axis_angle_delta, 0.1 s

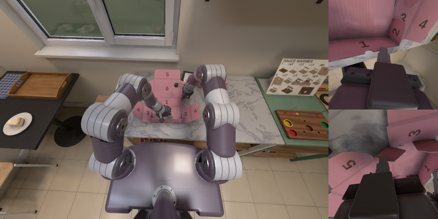R 558 -126 101, 9 17 -98, -100 2 -9, 0. L 383 -38 94, -6 -58 -81, 3 -82 58, 0. Base. Camera 9 2 857, 50 1 -86, 3 -100 0

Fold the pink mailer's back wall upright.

right position: -2.9 0.0 -0.4; rotation: 0.09 0.99 0.12 4.1; gripper: 0.0
left position: 0.1 0.0 -0.4; rotation: 0.90 -0.32 0.30 0.4
base: 0.0 0.0 0.0
